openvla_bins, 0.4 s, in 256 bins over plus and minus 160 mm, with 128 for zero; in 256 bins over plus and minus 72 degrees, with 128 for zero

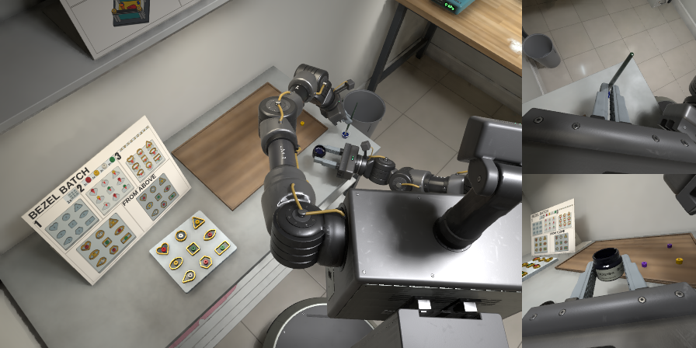R 192 -67 1429, -95 -28 12, 30 -81 51, 42. L 298 -189 1494, 60 34 72, 14 85 -51, 5. Base. Camera 1267, 4 -52 -86

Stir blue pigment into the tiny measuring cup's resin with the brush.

128 128 128 128 128 128 76 133 124 131 128 128 128 0 128 128 128
